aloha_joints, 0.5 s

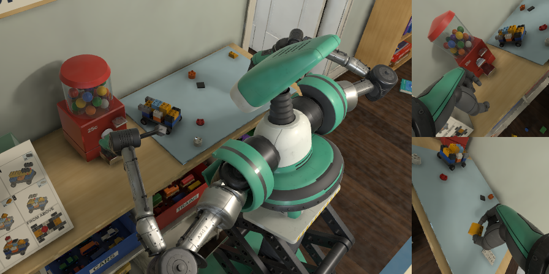R joints 120 114 -90 139 96 -67 -1, 381 -335 111, 0 -1 -100, 90 43 -1, 14, tips 15 27 124, 16 68 125, 7 43 67, -10 40 60, -21 40 54. L joints 120 107 -78 133 102 -75 6, 393 334 178, 0 0 -100, -93 38 0, 29, tips 15 -17 124, 15 -77 125, 6 -44 74, -10 -41 66, -22 -39 60. Torso joints 145. Base. Camera -280 829 1140, 42 -55 -72, -75 -66 6
[2.098, 1.870, -1.362, 2.330, 1.776, -1.313, 0.113, 0.30, 0.015, -0.017, 0.124, 0.015, -0.077, 0.125, 0.006, -0.044, 0.074, -0.010, -0.041, 0.066, -0.022, -0.039, 0.060, 2.097, 1.993, -1.576, 2.418, 1.680, -1.171, -0.014, 0.14, 0.015, 0.027, 0.124, 0.016, 0.068, 0.125, 0.007, 0.043, 0.067, -0.010, 0.040, 0.060, -0.021, 0.040, 0.054, 0.145, 0.000, 0.000, 0.000]

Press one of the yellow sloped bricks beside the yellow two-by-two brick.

[2.098, 1.870, -1.362, 2.329, 1.776, -1.313, 0.113, 0.30, 0.015, -0.017, 0.124, 0.015, -0.077, 0.125, 0.007, -0.043, 0.074, -0.010, -0.041, 0.066, -0.021, -0.040, 0.059, 2.070, 1.446, -1.589, 2.256, 1.859, -1.093, -0.202, 0.00, 0.017, 0.044, 0.119, 0.018, 0.050, 0.120, 0.007, 0.044, 0.063, -0.010, 0.041, 0.057, -0.021, 0.042, 0.051, 0.145, 0.000, 0.000, 0.000]
